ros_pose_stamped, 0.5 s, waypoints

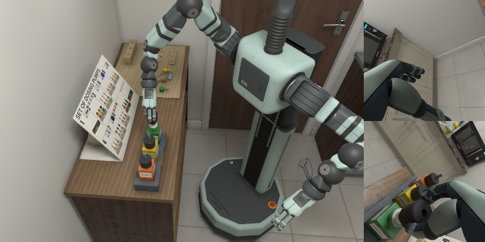R 472 -186 203, 3 -2 -100, 55 83 0, 40, tips 12 12 105, 20 65 106, 5 66 105, -9 34 53. L 341 419 192, 1 1 -100, -100 5 -1, 81, tips 13 10 103, 18 -89 104, 3 -89 105, -11 -90 102. Base. Camera 849 584 1067, -38 -57 -73, -83 56 0
right_pose: {position: {x: 0.4722, y: -0.1860, z: 0.2029}, orientation: {x: 0.288, y: 0.957, z: -0.006, w: 0.018}}
right_gripper: {position: 0.0403}
right_thumb: {thumb_x: 0.0124, thumb_y: 0.0124, thumb_z: 0.1047}
right_index: {index_x: 0.0200, index_y: 0.0647, index_z: 0.1056}
right_middle: {middle_x: 0.0052, middle_y: 0.0660, middle_z: 0.1055}
right_ring: {ring_x: -0.0088, ring_y: 0.0340, ring_z: 0.0525}
left_pose: {position: {x: 0.3409, y: 0.4194, z: 0.1921}, orientation: {x: -0.689, y: 0.725, z: 0.000, w: 0.005}}
left_gripper: {position: 0.0806}
left_thumb: {thumb_x: 0.0126, thumb_y: 0.0103, thumb_z: 0.1033}
left_index: {index_x: 0.0177, index_y: -0.0890, index_z: 0.1043}
left_middle: {middle_x: 0.0033, middle_y: -0.0895, middle_z: 0.1053}
left_ring: {ring_x: -0.0106, ring_y: -0.0901, ring_z: 0.1021}
base: {forward: 0.0000, left: 0.0000, turn_left: 0.000}

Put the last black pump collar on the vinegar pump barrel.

right_pose: {position: {x: 0.4726, y: -0.1866, z: 0.1624}, orientation: {x: 0.288, y: 0.957, z: -0.006, w: 0.018}}
right_gripper: {position: 0.0251}
right_thumb: {thumb_x: 0.0127, thumb_y: 0.0159, thumb_z: 0.1038}
right_index: {index_x: 0.0197, index_y: 0.0637, index_z: 0.1048}
right_middle: {middle_x: 0.0052, middle_y: 0.0629, middle_z: 0.1053}
right_ring: {ring_x: -0.0088, ring_y: 0.0341, ring_z: 0.0515}
left_pose: {position: {x: 0.3410, y: 0.4194, z: 0.1921}, orientation: {x: -0.688, y: 0.725, z: 0.001, w: 0.006}}
base: {forward: 0.0000, left: -0.0001, turn_left: 0.000}
